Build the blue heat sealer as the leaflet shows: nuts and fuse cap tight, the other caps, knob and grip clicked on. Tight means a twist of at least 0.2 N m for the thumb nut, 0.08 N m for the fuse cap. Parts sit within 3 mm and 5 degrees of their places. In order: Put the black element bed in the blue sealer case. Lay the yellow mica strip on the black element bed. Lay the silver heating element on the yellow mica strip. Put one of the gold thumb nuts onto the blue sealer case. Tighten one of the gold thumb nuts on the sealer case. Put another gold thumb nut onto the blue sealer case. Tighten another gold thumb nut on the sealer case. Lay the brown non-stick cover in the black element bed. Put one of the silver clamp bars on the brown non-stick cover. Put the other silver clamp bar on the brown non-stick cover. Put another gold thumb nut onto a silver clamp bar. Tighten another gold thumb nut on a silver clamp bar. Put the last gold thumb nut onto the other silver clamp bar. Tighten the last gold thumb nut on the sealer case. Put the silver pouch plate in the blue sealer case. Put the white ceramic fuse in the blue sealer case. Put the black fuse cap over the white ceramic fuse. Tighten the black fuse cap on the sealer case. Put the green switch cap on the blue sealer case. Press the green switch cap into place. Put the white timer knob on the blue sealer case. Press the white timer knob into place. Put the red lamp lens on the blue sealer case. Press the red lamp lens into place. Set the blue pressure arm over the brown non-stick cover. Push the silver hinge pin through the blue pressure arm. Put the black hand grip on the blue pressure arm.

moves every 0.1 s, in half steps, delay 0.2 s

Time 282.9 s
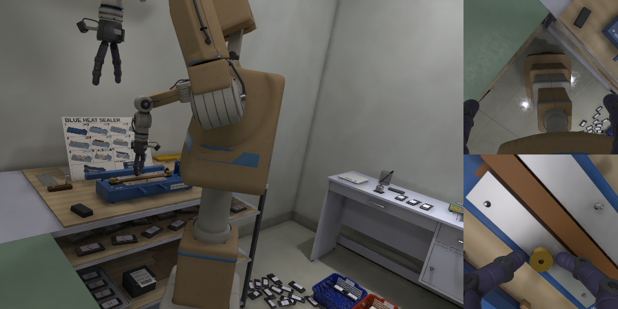C514 R412624597500600500515500401031t500476646i500523647e455527614 L416517475500600500504500600126t500575646i500426647e465451433

R502496499500386500500e491484495
R502496499500384500500
R501496497501386502500
R503496497500384500500
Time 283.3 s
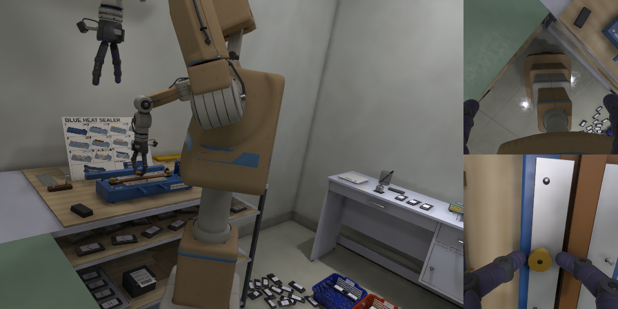C514 R412624597501600500584500446031t500476646i500523647e454524613 L416517475500600500504500600126t500575646i500426647e465451433

R501496497500382500500
R502496499500386500500
R501496497500384500500e492482492
R503496497500384500500
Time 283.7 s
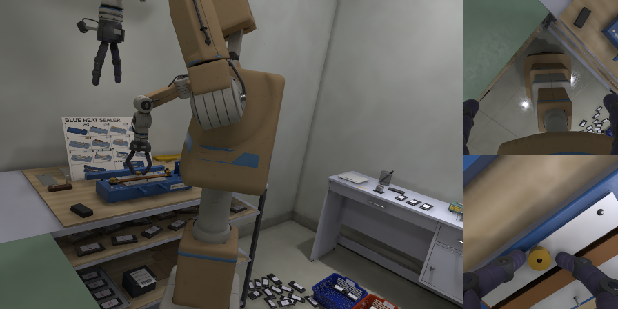C514 R412624597500600500596500528031t500476646i500523647e453522613 L416517475500600500504500600126t500575646i500426647e465451433

R501496497500384500500
R502496499500386500500
R502496499500394500500e496496495
R503496497500432500500
